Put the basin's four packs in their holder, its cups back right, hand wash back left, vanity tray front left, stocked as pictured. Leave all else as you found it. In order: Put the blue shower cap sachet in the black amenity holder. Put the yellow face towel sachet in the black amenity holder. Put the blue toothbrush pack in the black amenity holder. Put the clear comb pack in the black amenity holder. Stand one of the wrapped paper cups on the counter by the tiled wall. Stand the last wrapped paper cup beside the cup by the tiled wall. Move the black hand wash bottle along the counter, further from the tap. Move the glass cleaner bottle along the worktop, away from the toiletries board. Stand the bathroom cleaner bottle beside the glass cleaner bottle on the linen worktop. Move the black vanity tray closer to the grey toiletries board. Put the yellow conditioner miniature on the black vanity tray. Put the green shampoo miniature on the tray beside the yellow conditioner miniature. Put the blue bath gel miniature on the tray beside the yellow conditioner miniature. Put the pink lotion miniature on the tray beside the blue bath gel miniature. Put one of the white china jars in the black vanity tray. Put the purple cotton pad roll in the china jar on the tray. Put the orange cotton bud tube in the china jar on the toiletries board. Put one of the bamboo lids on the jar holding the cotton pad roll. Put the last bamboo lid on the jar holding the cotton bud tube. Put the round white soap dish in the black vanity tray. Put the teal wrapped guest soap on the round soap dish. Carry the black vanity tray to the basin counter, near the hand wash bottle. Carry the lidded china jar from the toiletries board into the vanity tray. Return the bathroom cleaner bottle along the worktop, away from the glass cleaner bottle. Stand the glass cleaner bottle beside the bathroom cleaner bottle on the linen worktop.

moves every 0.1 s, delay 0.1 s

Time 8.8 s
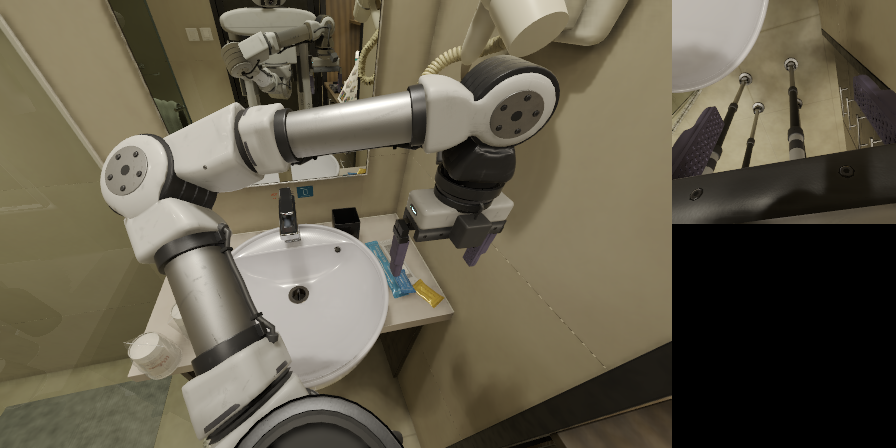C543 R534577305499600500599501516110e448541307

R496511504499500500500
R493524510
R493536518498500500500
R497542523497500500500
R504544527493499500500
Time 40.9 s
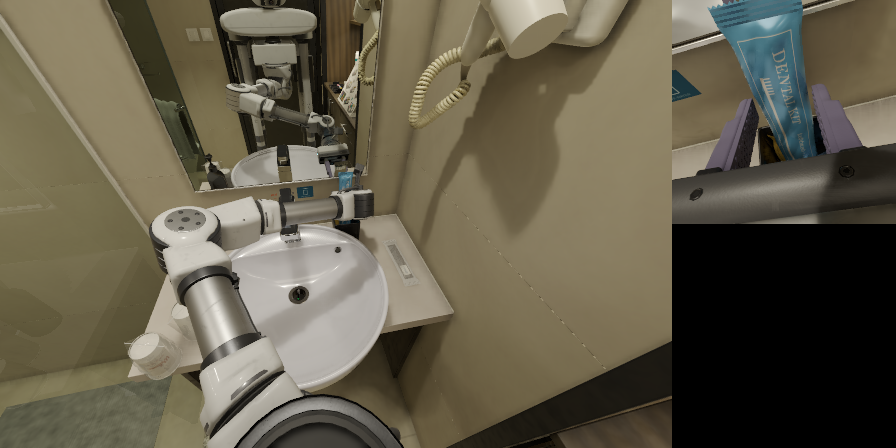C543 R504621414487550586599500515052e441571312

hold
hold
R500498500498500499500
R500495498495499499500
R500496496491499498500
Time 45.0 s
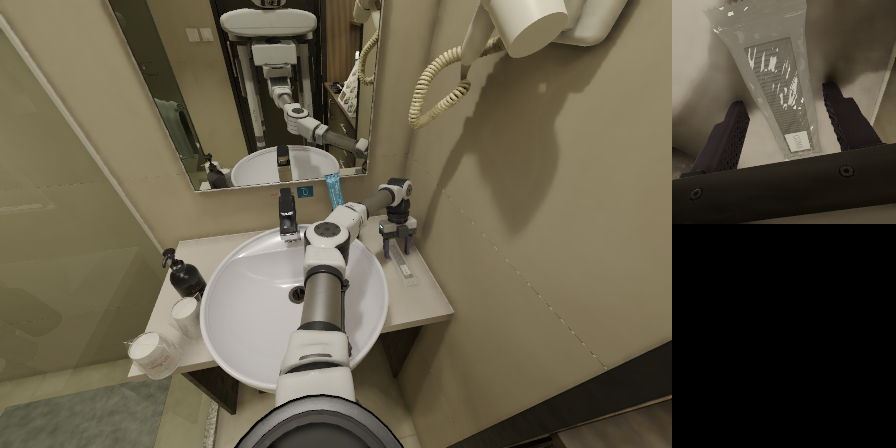C543 R549663385508594467597500523051e493595331

hold
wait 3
R500494503501500500500
R499484509504500500500
R494475521510501501500
R490473531516502501500
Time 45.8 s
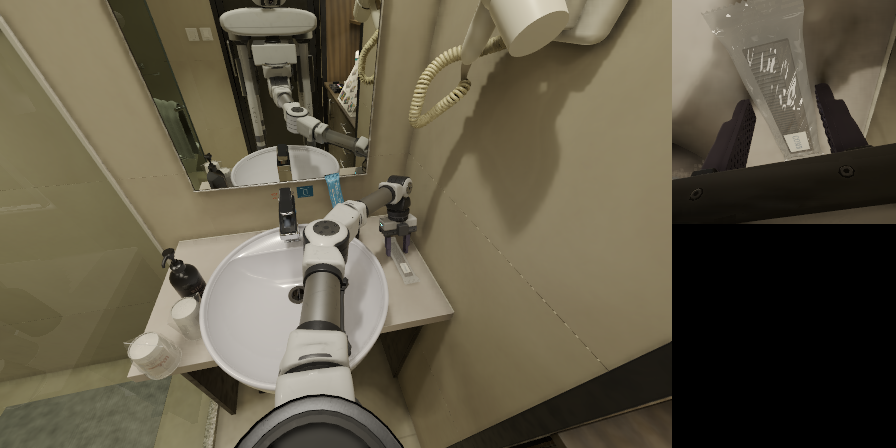C543 R548657389507596473597499523051e492591331

R488472537519503501500
R487472537519503502500
R483469532519503502500
R479467525520503502500
R476468518520502501500
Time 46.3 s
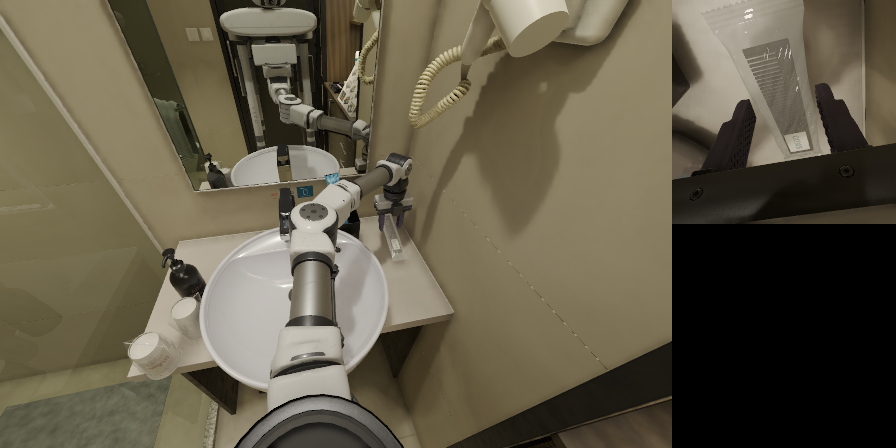C543 R540644405503600504598496517051e481579331

R476471511519502501500
R474470505519502501500
R472468500519503501500
R469466497519503502500
R468465496518503502500
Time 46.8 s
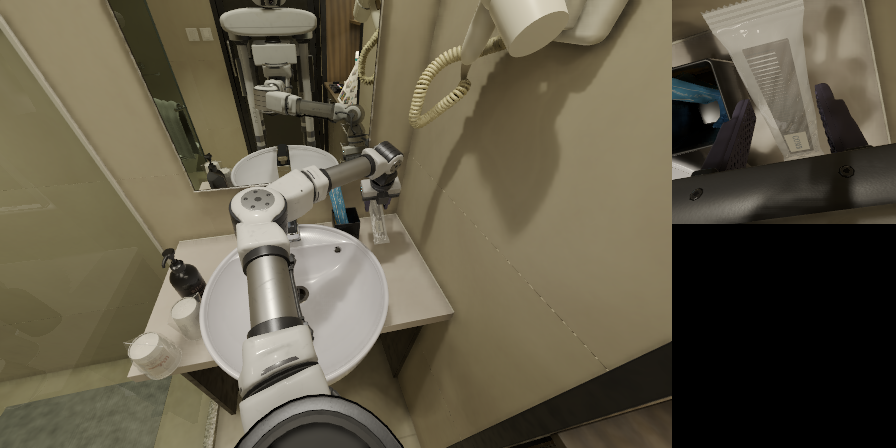C543 R525625408501591542599494510051e458568323

R468465496518502502500
R468466496519502501500e461486473
R472469497519503501500e465492474
R476472498519503502500
R478475499519502502500
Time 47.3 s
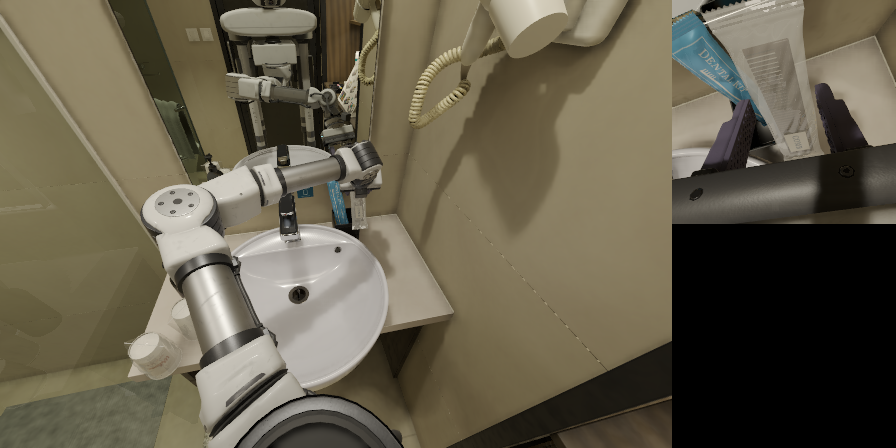C543 R511610406501574567600495504051e439561309

R481479500519502502500
R489491502519503501500
R498506505517503501500
R502524505511502501500
R502537504
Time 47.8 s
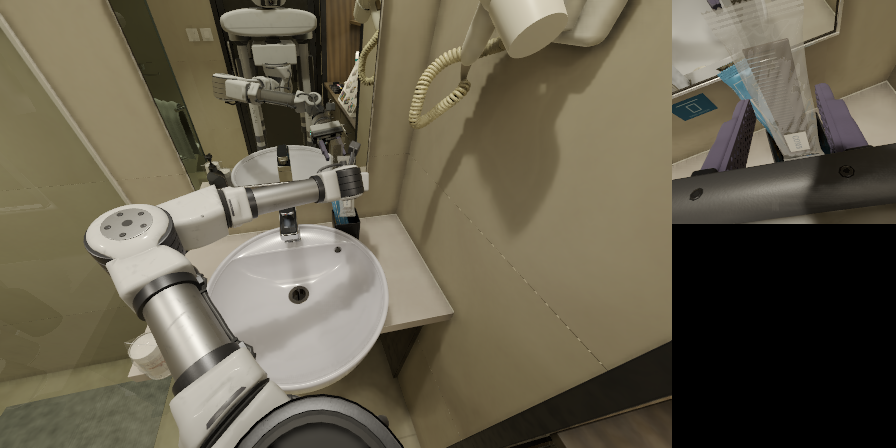C543 R504605407503549587600497498051e431568303

R501544504500500500500
R500545503498500500500
R500539502498500500500
R499530502498500500500
R499517501
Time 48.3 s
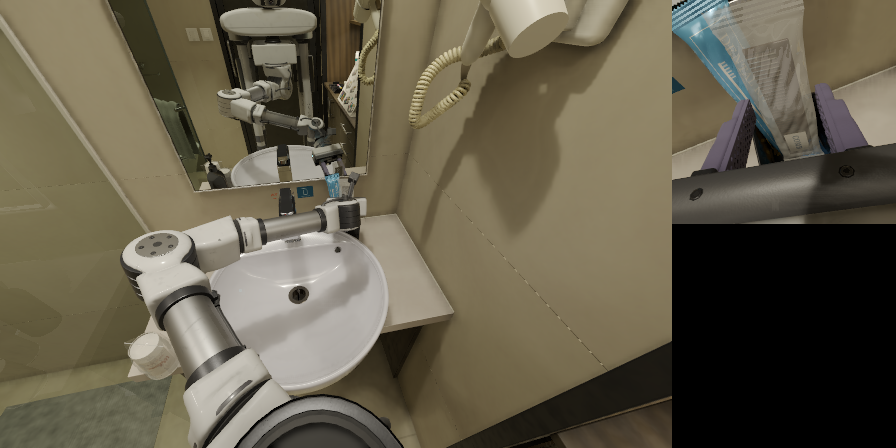C543 R505626409503549587600497498051e432580306

hold
hold
hold
hold
hold
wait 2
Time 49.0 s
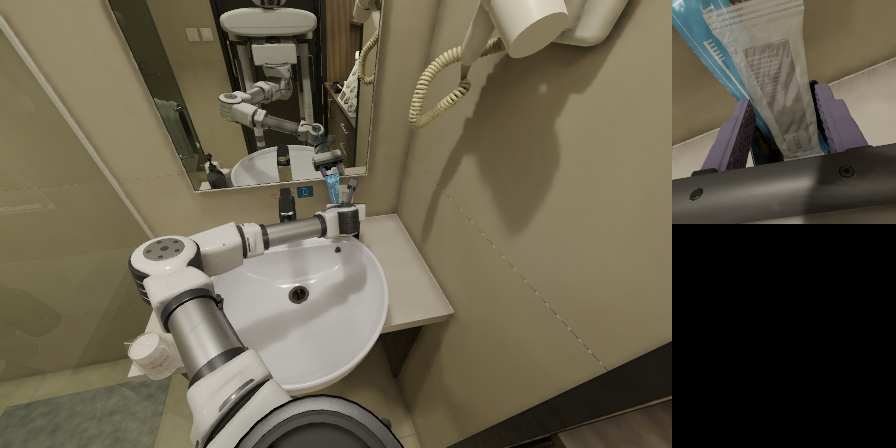C543 R505629409503550587600497498051e432581306

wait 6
R500500500500500500513
hold
hold
hold
hold
hold
R499494499500499499500
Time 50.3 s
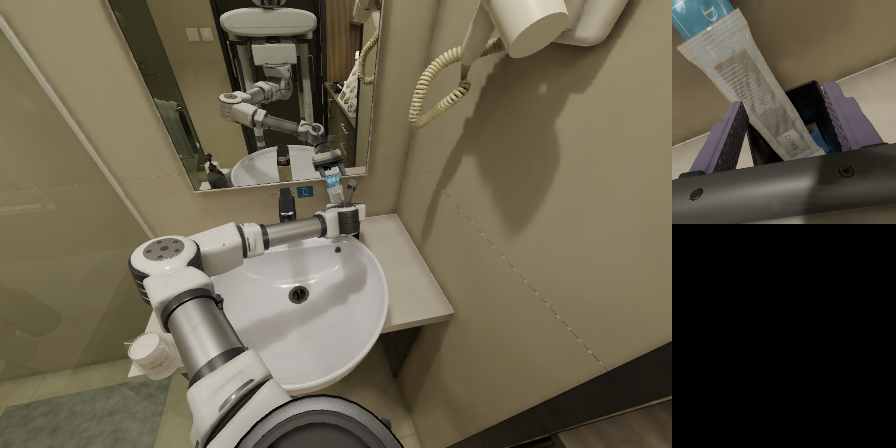C543 R505629409503550587600497498064e432581306

R497484496500497497500
R491472489499491492500
R484463479498484487500
R479457472498480483500
R476456470499478481500
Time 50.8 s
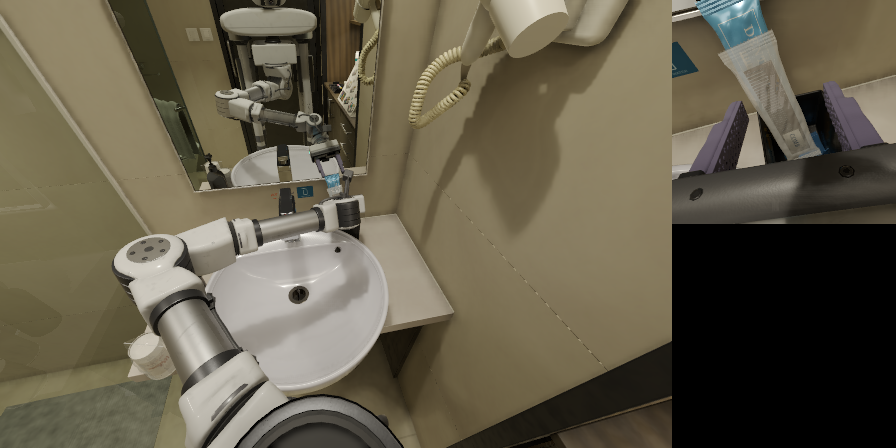C543 R499614401494551586596480518064e428577301

R476456470499477481500e487497485
R477456470498477481500e492495489
R477457469498477481500
R475458469498477481500
R472462467498476480500
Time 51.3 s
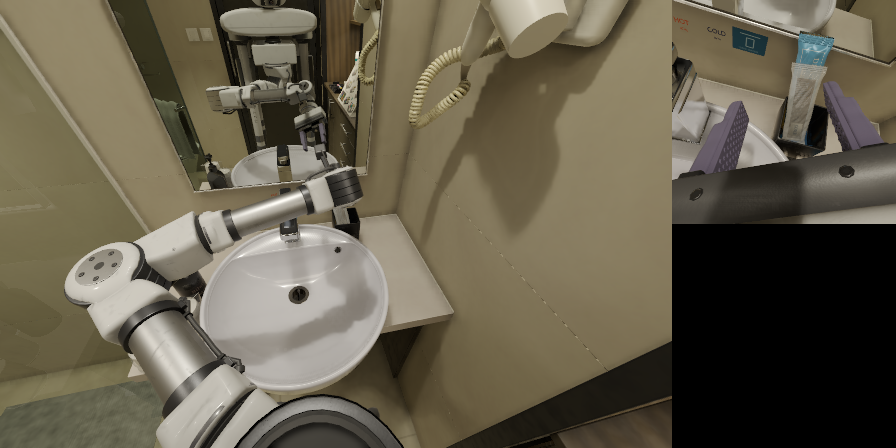C543 R487591385479558579569452554064e422573294

R466470465498476480500
R461482463499477481500
R456496464499478482500e480506466
R454507465498480483538e478507458
R453514467498482485500e479513455
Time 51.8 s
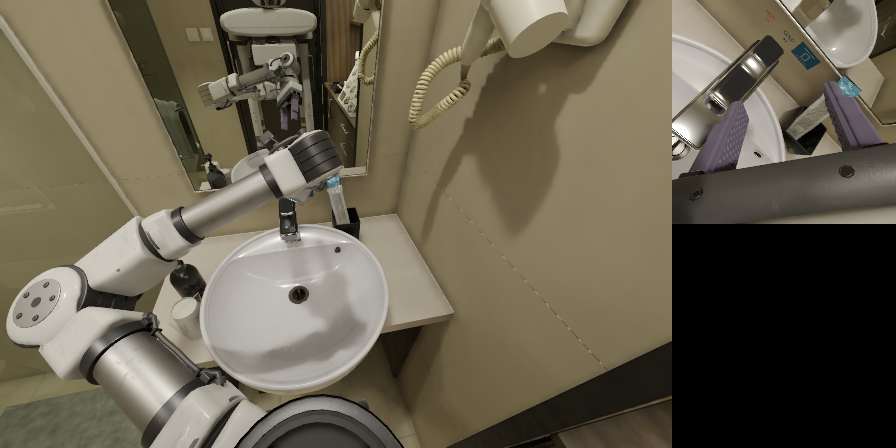C543 R469583367471567568528438573064e414574278

R454518468498483486500e481520454
R454519468499484486500e485511448
R454519468499484487500e487511446
R454518468498484487500e491520450
R455518468498484486500
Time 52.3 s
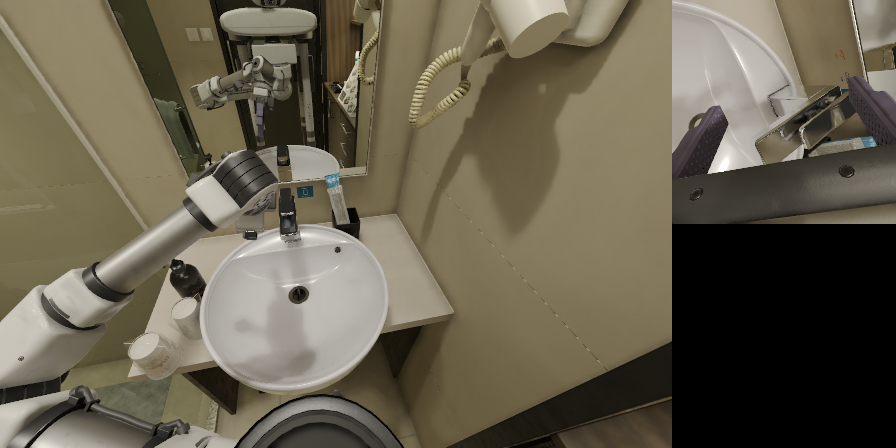C543 R442593348470577557485437577102e406583252

R454518469499483486500
R455519468499483486500
R456520468498483486500
R458522467498482485500
R460524466498481484500e510528466
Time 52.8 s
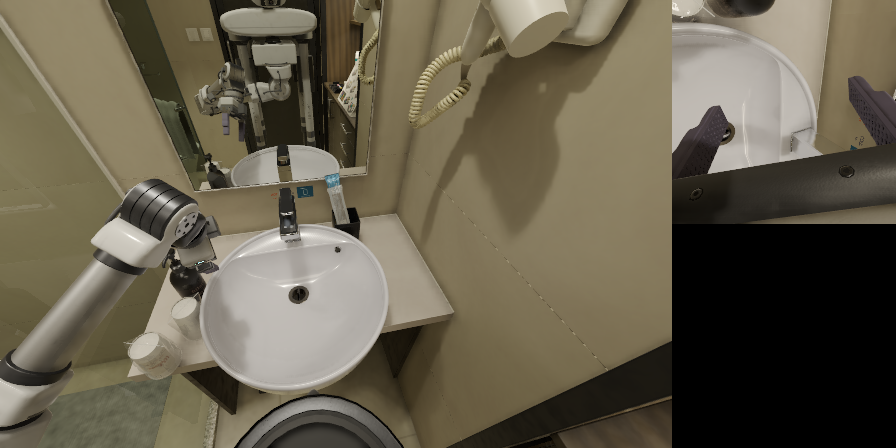C543 R420604331476585547447448567102e408597229

R463528465498480484500
R466531465498479483500
R469534465498478482500e515519467
R471536465498477481500e515512465
R474537465498477481500e517516468
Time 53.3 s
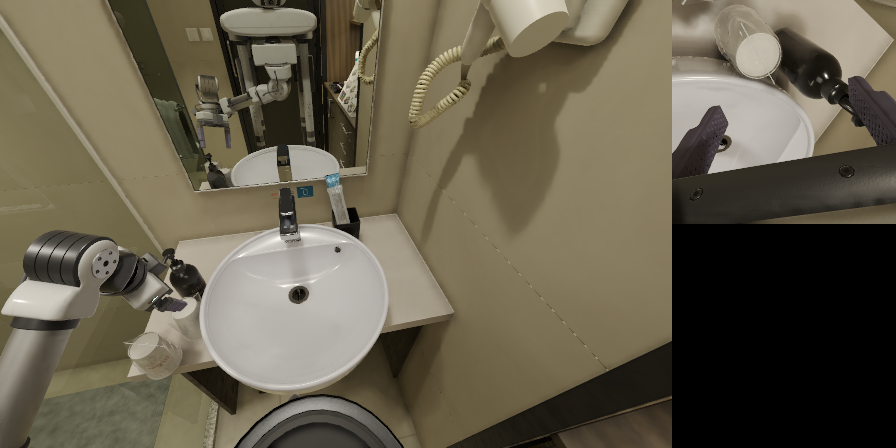C543 R402620312489592537413473540102e415609212

R475536465498476481500
R478532470499479483500
R482525476499484486500
R489515485499490491500
R495506494
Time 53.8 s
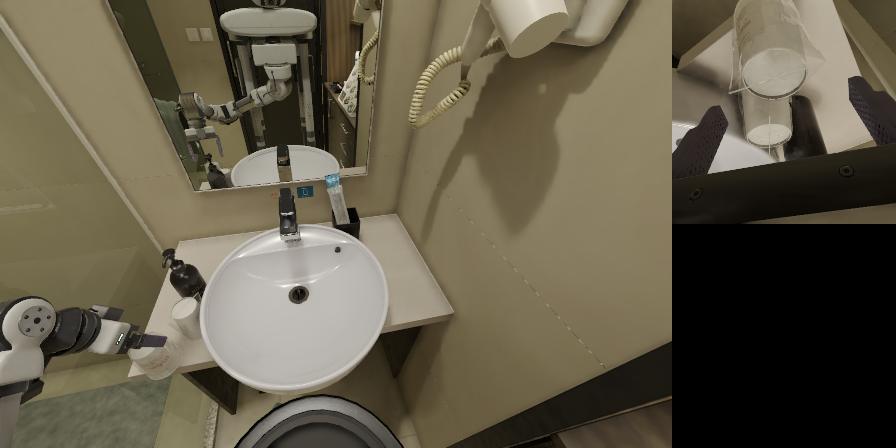C543 R393635299502594535401499510102e423618203

R499501499
hold
hold
R505507501
R509513502
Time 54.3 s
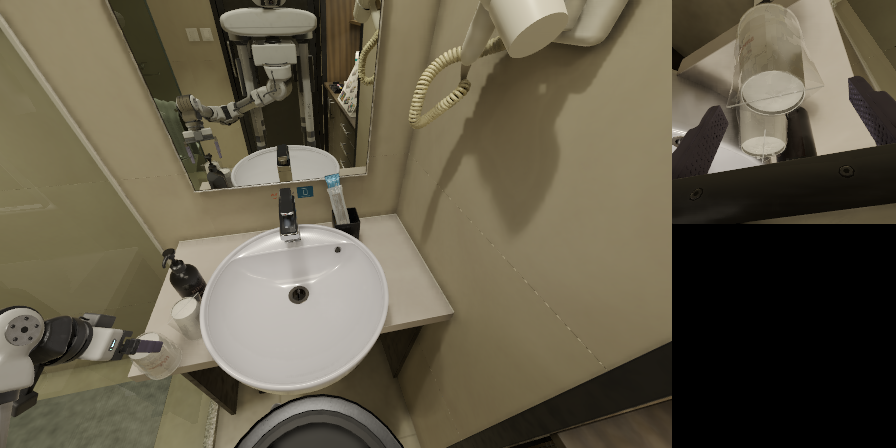C543 R393636298503594534400500508102e423619203

R507516504
R503514505
R501509504
R500503502
hold
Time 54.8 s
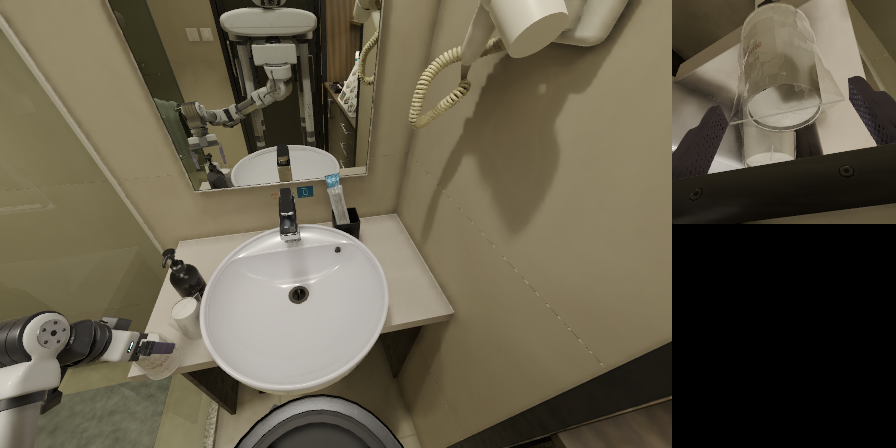C543 R395642300503594534400500508102e425622203

R500500500500500500497
hold
R500500500
hold
R500500500500500500497
hold
R500500500500500500497
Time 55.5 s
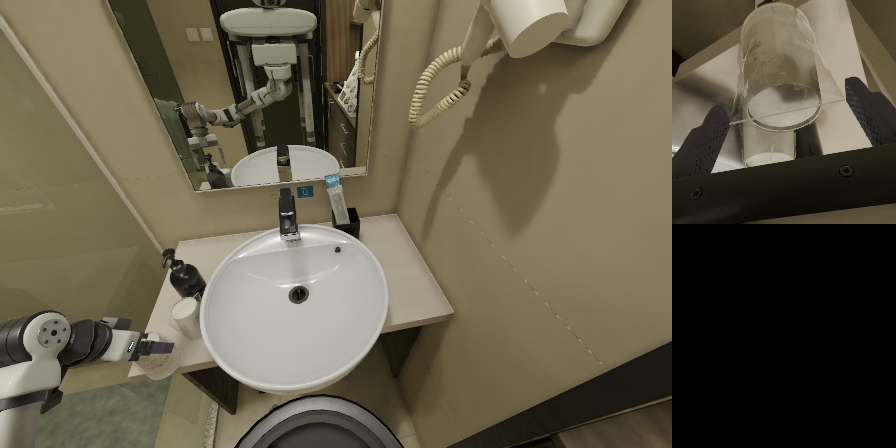C543 R395642300503594534400500508097e425622203

hold
R500500500500500500497
hold
R500500500500500500497
hold
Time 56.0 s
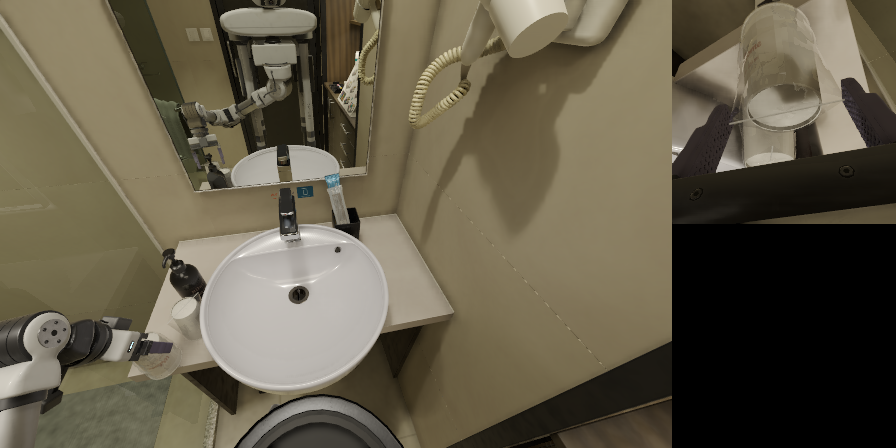C543 R395642300503594534400500508089e425622203

R500500500500500500497
hold
hold
hold
R500500500500500500497
R500500500500500500496
R500500500500500500508
hold
R500500500500500500508
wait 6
R499486502
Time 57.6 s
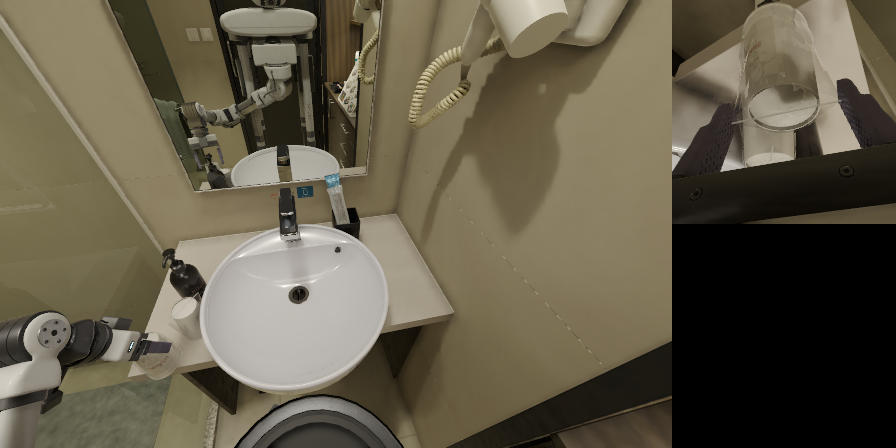C543 R395642300503594534400500508085e425622203

R497470503500501500500
R495455506500502500500
R494448508500502500500e478455508
R493444510500503500500e478450510
R493444510500503500500e482447508
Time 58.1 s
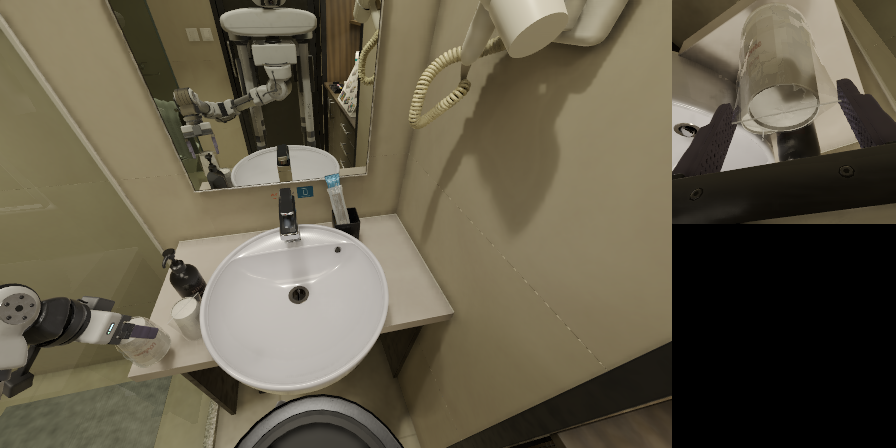C543 R393622303503594534401500511085e415604207

R493444510500503500500e486448509
R493443510500503500500e489453512
R493444510501503500500
R493445510500503500500
R494444511500503500500e498446514
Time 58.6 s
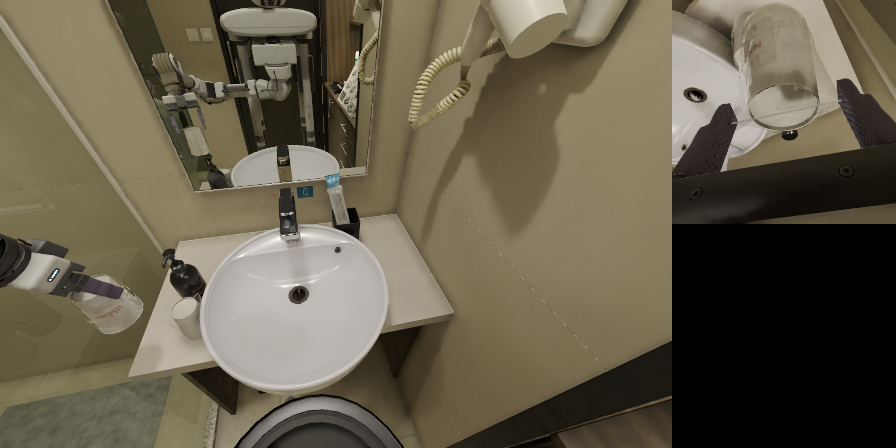C543 R388590308506594534401500517085e409580215

R499445514500503500500e503437512
R510452520500503500500e504448517
R522462528501503500500
R533478533
R541491535500501500500
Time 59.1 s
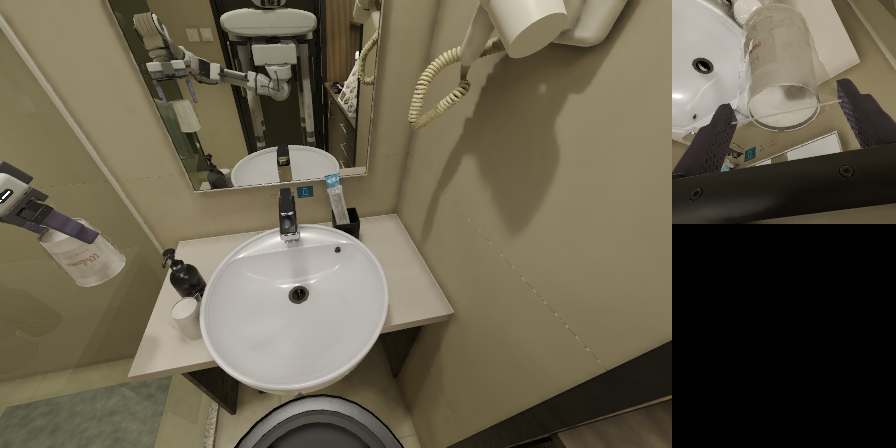C543 R394568318508594534402500522085e410557225

R545499535500501500500
R546502535500502500500
R546503535
R547502535
R547502535501501500500e501496534
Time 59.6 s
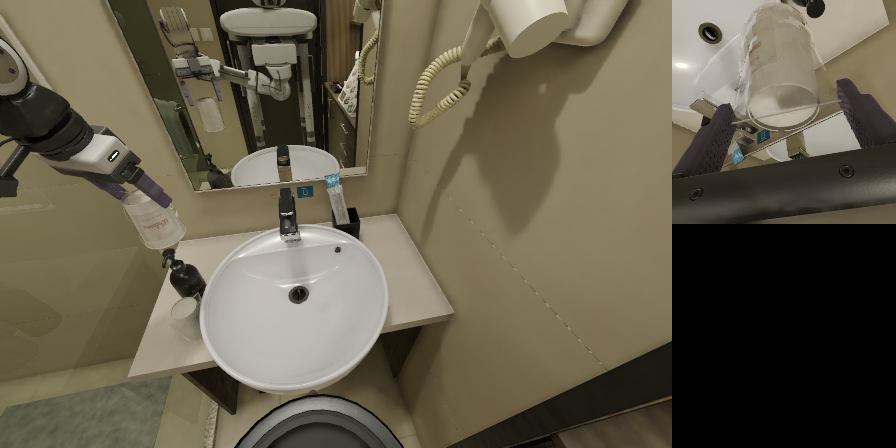C543 R419568339508594533403500524085e410553240

R546503535e502498537
R545503535500501499500
R546502535500501499500
R547502535
R546503534501501500500
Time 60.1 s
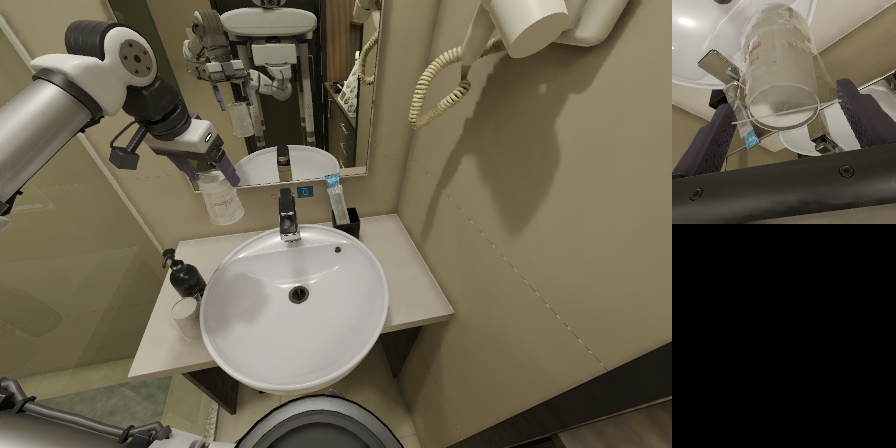C543 R441569356509594533403500525085e413549260

R546502534501502500500
R546502535
R546502535500501500500e519504548
R546502535500501500500e521508549
R546503535
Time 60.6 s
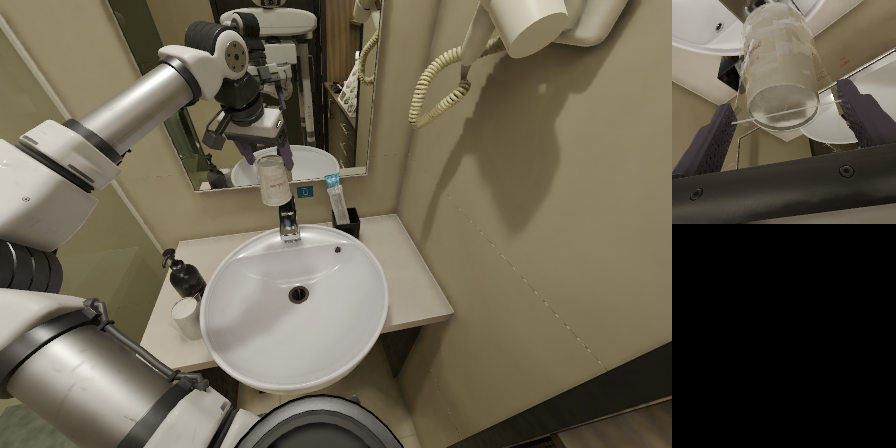C543 R468571376510594532404500528085e423548283

R545503535501501500500
R546502534
R546502535501501500500
R546502535500501500500
R546502535500501500500
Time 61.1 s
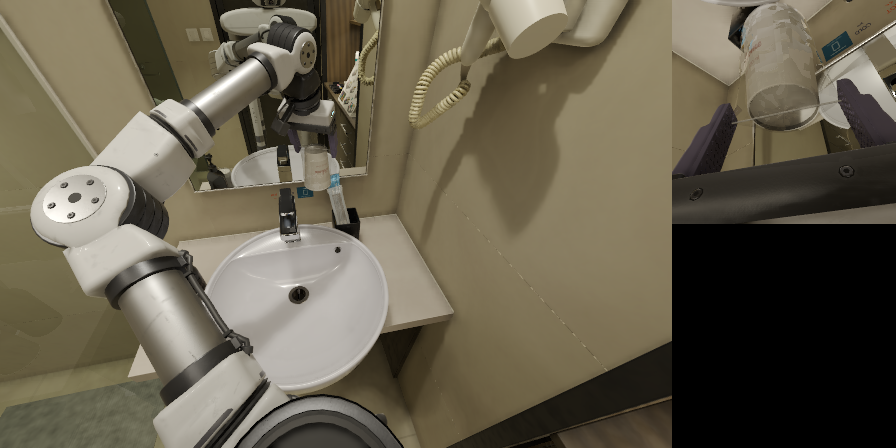C543 R489572393510594532404500529085e441546304

R545502535501501500500
R545504534501501500500
R545510533501501500500
R544518531501502500500
R539529526
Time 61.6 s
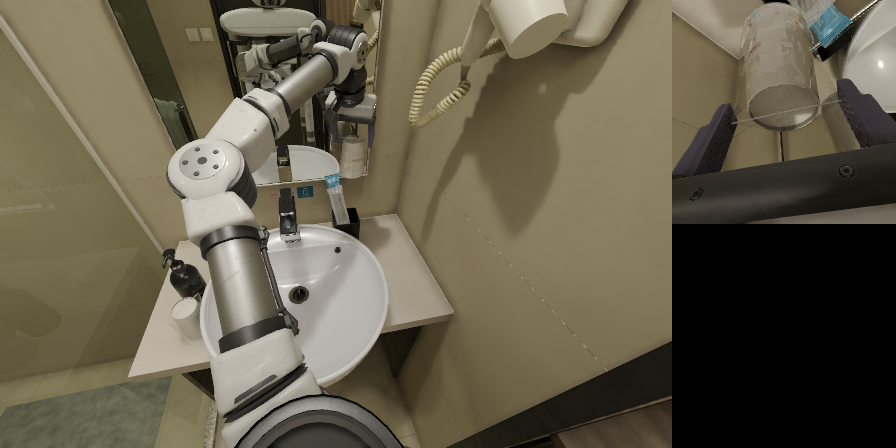C543 R513575411511594532405500531085e465548320

R533539520
R526548513
R522552508
R519554506
R519554505
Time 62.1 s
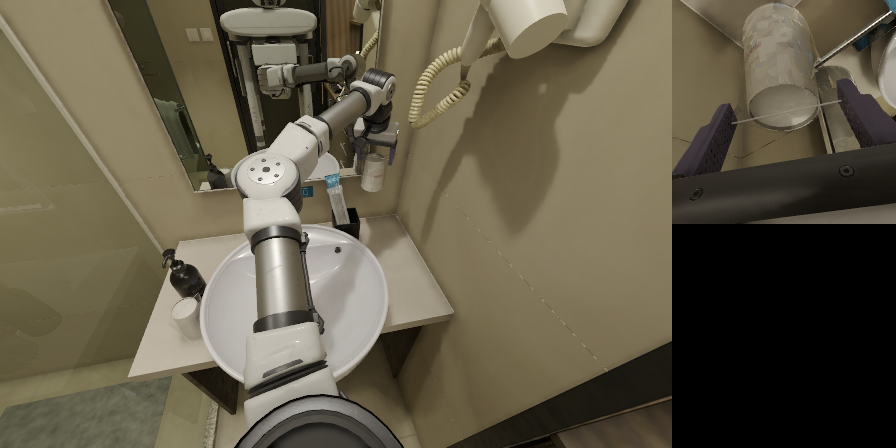C543 R528598420511594533405500532085e474560327

R519554505
R520554505
R519552505
R516547505
R512536504
